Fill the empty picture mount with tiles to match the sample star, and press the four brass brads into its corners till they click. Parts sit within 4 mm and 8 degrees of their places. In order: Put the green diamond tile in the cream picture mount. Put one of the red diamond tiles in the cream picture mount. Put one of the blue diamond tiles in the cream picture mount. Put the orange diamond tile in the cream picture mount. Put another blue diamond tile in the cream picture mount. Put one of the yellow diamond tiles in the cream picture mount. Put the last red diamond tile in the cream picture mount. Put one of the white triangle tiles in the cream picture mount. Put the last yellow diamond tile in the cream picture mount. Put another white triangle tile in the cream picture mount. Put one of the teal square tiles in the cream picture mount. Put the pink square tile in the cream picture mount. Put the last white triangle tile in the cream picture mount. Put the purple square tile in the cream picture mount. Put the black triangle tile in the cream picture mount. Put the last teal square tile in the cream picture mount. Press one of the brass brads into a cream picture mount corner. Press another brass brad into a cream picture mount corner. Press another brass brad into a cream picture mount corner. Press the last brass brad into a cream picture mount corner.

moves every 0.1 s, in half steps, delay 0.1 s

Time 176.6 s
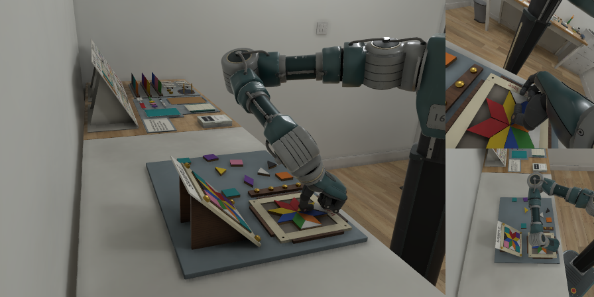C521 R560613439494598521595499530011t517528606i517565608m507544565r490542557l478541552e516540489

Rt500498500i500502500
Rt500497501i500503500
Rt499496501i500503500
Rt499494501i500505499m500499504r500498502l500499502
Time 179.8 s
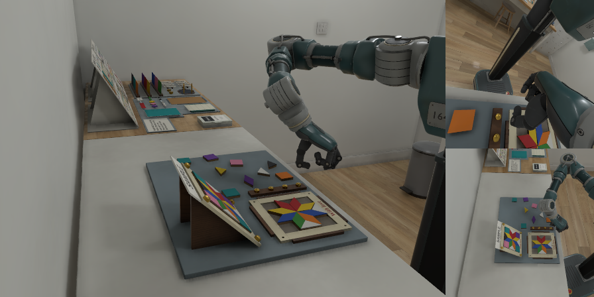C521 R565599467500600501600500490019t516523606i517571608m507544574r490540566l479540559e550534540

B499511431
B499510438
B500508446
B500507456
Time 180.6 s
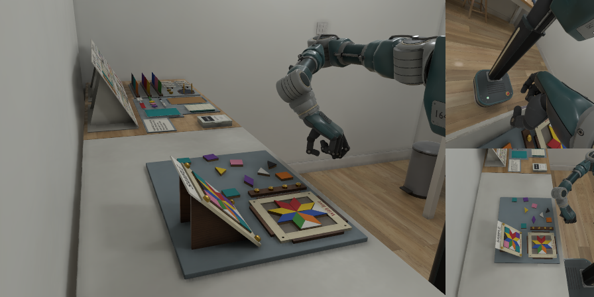C521 R575599485500600500593500462019t516523606i517571608m507544574r490540566l479540559e585534561

hold
hold
hold
hold
R486496491500506500500t500495500i500505500
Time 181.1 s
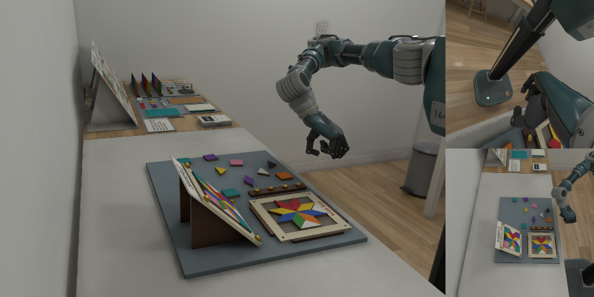C521 R575599485501600500593500462019t516523606i517571608m507544574r490540566l479540559e585534561

R466492483500514500500
R441494472500522500500
R423496464500530500500
R409498458500534502500
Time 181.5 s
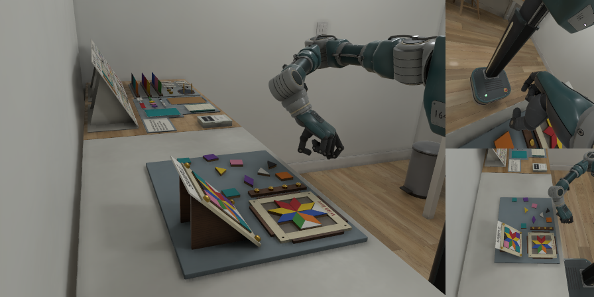C521 R570598483501600500590500456025t517519606i517575608m507544574r490540566l479540559e582535559

R407498457500536502500
R407498457498538502500
R407496457498536502500e457506464
R407498457500536502500e457504462
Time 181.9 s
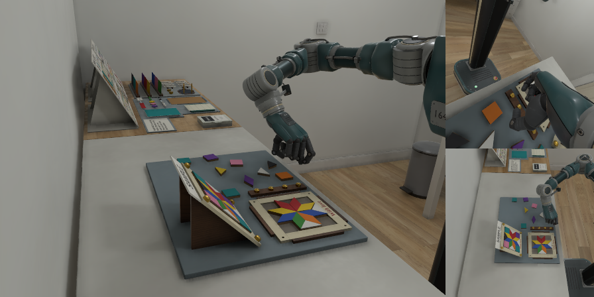C521 R547598473501600501573500431026t517518606i517576608m507544574r490540566l479540559e572537552

R404498455500538502500e459504462
R405500457500536502500e461508459
R407506459500534502500e462508457
R418524460498530502500e464512455
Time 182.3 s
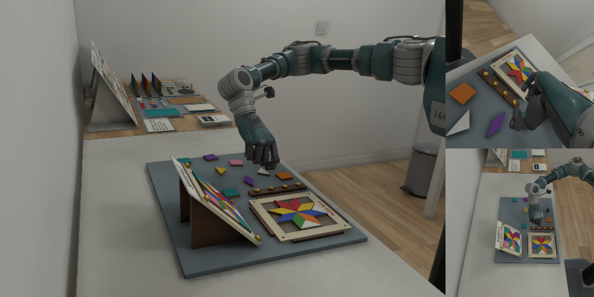C521 R525598464501600501551501414026t517518606i517576608m507544574r490540566l479540559e562539543

R432542468498522502500
R457546481500512502500
R479540490
R495522495
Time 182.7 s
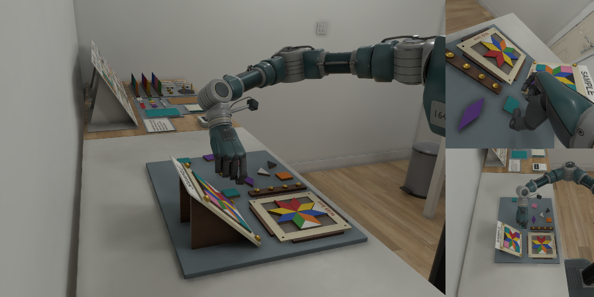C521 R510606457501600501536500407026t517518606i517576608m507544574r490540566l479540559e555542534

R502508500
hold
hold
R504512501
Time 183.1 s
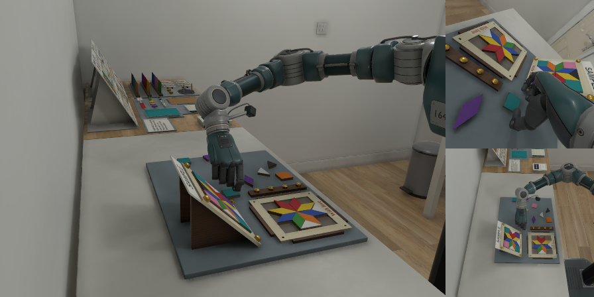C521 R509609457500600501536501407026t517518606i517576608m507544574r490540566l479540559e555544533

R507524503
R507528503
R504526501
R502516500500500502500
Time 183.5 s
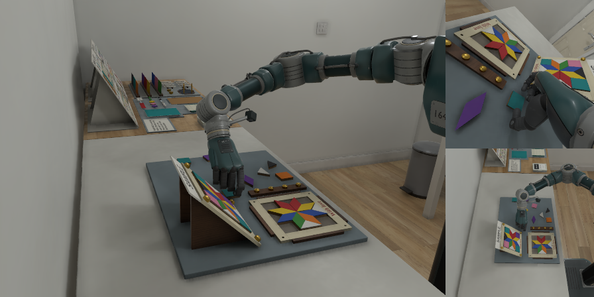C521 R510613458500600501536501407026t517518606i517576608m507544574r490540566l479540559e555545533

hold
hold
hold
Rt500504500i500495500
hold
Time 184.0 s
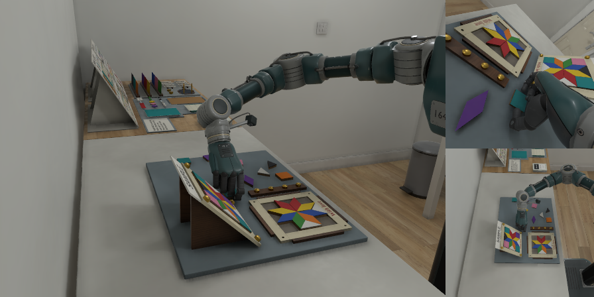C521 R510615458499600501536501407026t517518606i517576608m507544574r490540566l479540559e555546532

Rt500504500i500495500
Ri500495500
Rt500498500i500499500
Rt500500499i500497498m500500498r500500499l500500499
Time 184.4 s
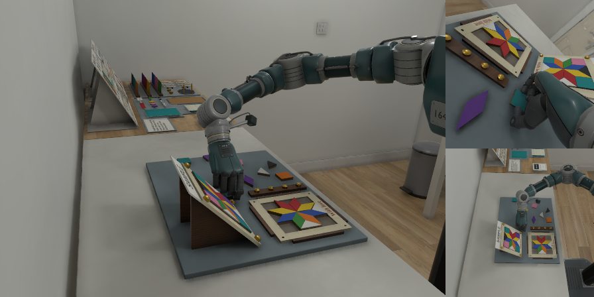C521 R510615458499600501536501407020t516522607i517570608m507544574r490540566l479540559e555546532

R504492499t500502499m500500497r500500497l500500497
R504476499t501505499i501496499m500500497
R516464490m500500497r500500497l501500498
R536458476t500503499m500500497r500500497l501501498
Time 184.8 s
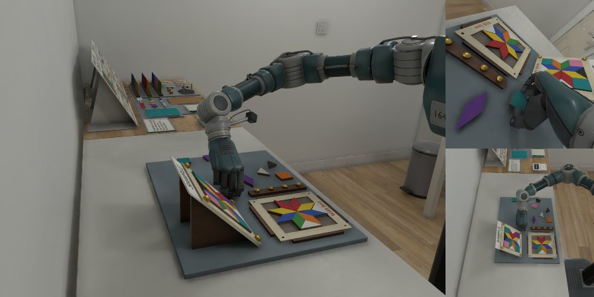C521 R510612458499600501536501407020t517522606i517570607m507544571r490540563l479540556e555545533

R554464464500502500500m500500497l500501498e504482511
R568480453500504500500m500500497r500500497l500500498e504486509
R571498450500504500500m500500497r499501498l500500498e503498505
R566508453e500502500
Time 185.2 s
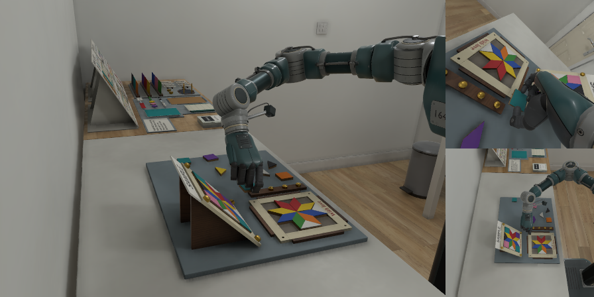C521 R522606449499600501535502406019t517522607i517570608m507544567r491540559l479540554e556542535

R554512464m500501498r500501499l500501499
R537514474500502500500
R523514485r500501499
hold
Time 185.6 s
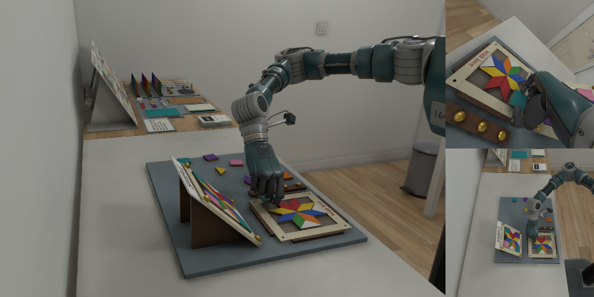C521 R531609443499600502533502406020t517522607i517570608m507545565r490541558l478541553e556543534

hold
hold
R502506502503500497500
R503510503509500494500
R502510502
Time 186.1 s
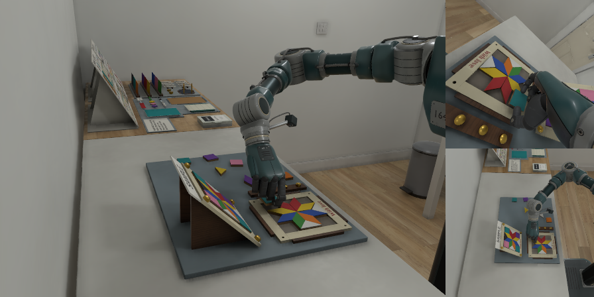C521 R532610442500600502533502406020t517522607i517570608m507545565r490542558l478541553e556543534

R502508500
R504506499
R505502497
R507500496
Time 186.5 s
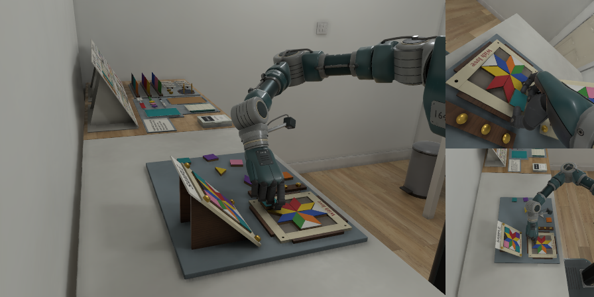C521 R532612443502600505533504406020t517522607i517570608m507545565r490542558l478541553e555544533

R509500496
hold
hold
hold
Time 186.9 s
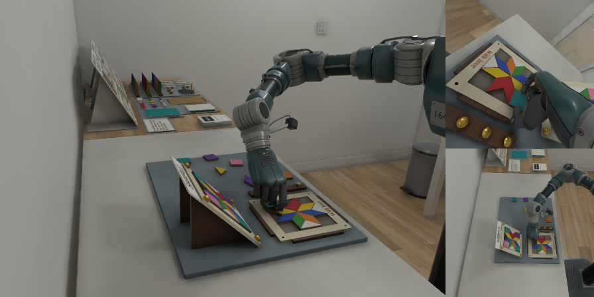C521 R533613442502600505533504406020t517522607i517570608m507545565r490542558l478541553e555544533

R502500500
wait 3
Rt500501499i500498499
Rt500499500i500499500
Ri500501500
Rt500498500i500502500
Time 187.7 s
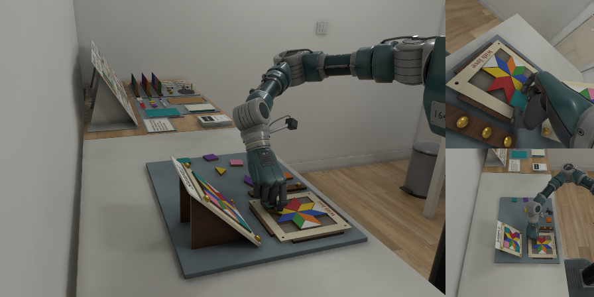C521 R533613442502600505533504406021t517522607i517570608m507545565r490542558l478541553e555544533

Rt499496500i499505500m500500502r500499502l500499501
Ri499505500m500499505l500499504
Rm500500506r500498504
Rm500500505r500498503l500500503
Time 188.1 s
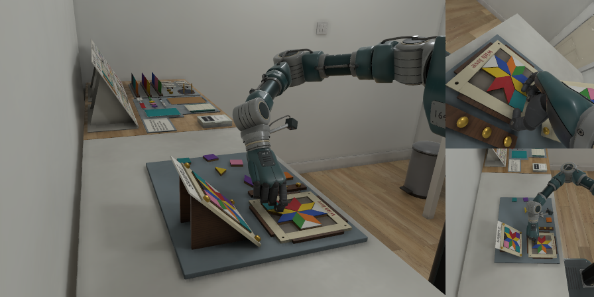C521 R533613442502600505533504406027t516518607i516575608m507544569r490541560l478540555e555544533

R502490500m500500504r500499503
R501474504r500500502l500500502
R495466524500504500500r500500502
R487470554500508500500r500500502
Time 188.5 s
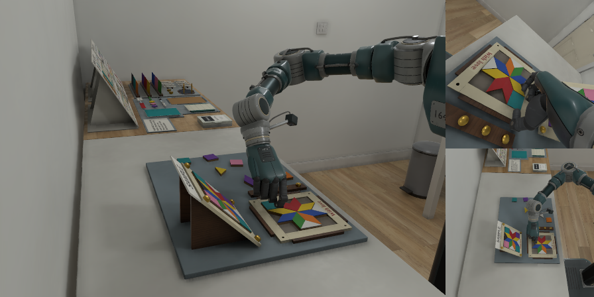C521 R533609443502600505533504406027t516518607i516576608m507544573r490539564l478540558e555543533

R480480578498510500500m500500501
R474490589498510500500r500501502l501499501e544482554
R473496592498512500500r500501501
R473498592498512502500
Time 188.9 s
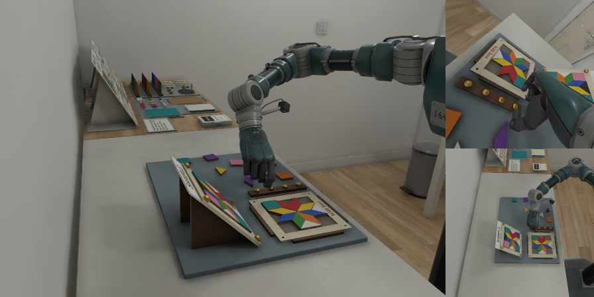C521 R528606461502600504525503403027t516518607i516576608m507544574r490540566l479540559e563540544

R473500594498512502500
R473500594498512500500
R473500594500512500500
R471500594500512502500
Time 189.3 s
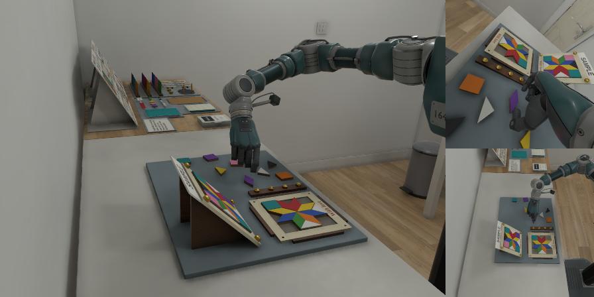C521 R522606482501600502516501401027t516518607i516576608m507544574r490540566l479539559e574538553

R472502590498510502500
R475506585498510502500
R480510570500508500500
R487514546500504500500
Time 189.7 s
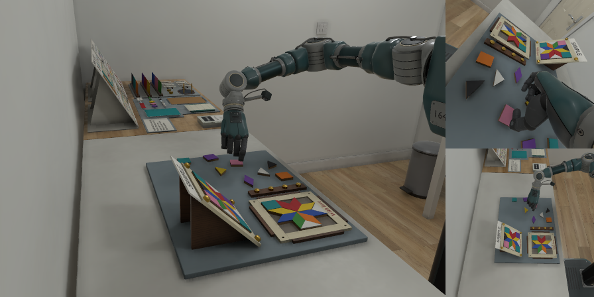C521 R516607501500600500508500400027t516518607i516576608m507544574r490540566l479539559e580536558

R493514524
R500506508
hold
R504498499
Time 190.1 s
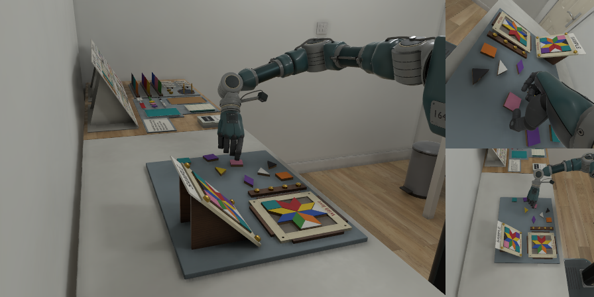C521 R514609506500600500507500400027t516518607i516576608m507544574r490540566l479539559e581537558

hold
R502506500
R504518499
R506524501
R506524501
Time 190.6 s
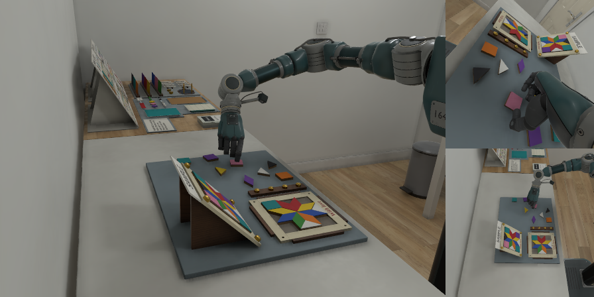C521 R514611506500600500507500400027t516518607i516576608m507544574r490540566l479539559e581537558

R504518501
hold
hold
R502498498
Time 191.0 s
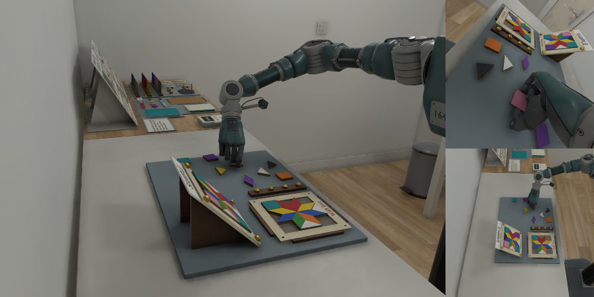C521 R515615507500600500507500400027t516518607i516576608m507544574r490540566l479539559e580538558

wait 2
Rt500503500i500497500
Rt501505500i501495500
Ri501495500
Ri501495500
